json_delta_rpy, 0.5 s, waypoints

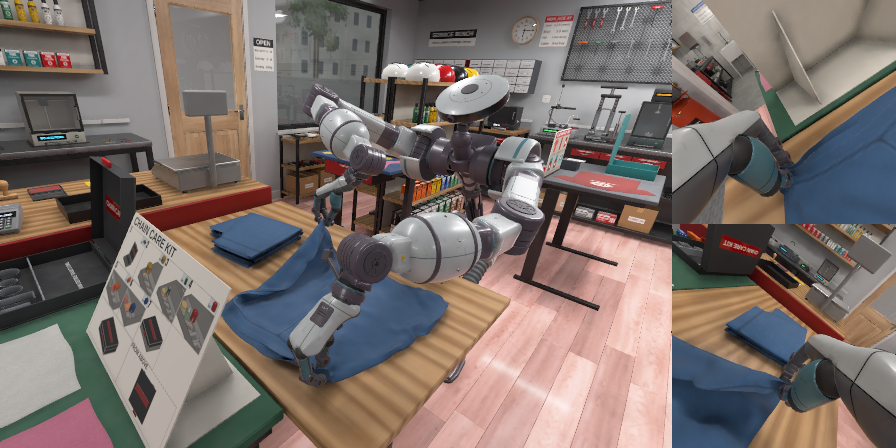R 684 -173 131, 0 1 -100, 21 -98 0, 0, tips 23 62 150, 30 82 154, 7 55 152. L 1079 193 37, -9 0 -100, -100 1 9, 0, tips 22 -45 154, 32 -63 155, 5 -58 154. Base. Camera 1432 557 572, -67 -63 -39, -69 72 5

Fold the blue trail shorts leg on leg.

{"right": {"position": {"x": 14.4, "y": 0.2, "z": 39.2}, "rotation": {"roll": 0.1, "pitch": -1.6, "yaw": 4.4}, "thumb": {"thumb_x": 1.7, "thumb_y": 19.1, "thumb_z": -9.5}, "index": {"index_x": -0.5, "index_y": -14.2, "index_z": -4.6}, "middle": {"middle_x": 0.0, "middle_y": -4.4, "middle_z": -2.2}}, "left": {"position": {"x": 0.1, "y": 0.0, "z": 0.1}, "thumb": {"thumb_x": 3.3, "thumb_y": -31.7, "thumb_z": -12.9}, "index": {"index_x": -3.5, "index_y": 20.1, "index_z": -9.0}, "middle": {"middle_x": 1.7, "middle_y": 6.9, "middle_z": -4.0}}, "base": {"forward": 0.0, "left": -0.1, "turn_left": 0.0}}
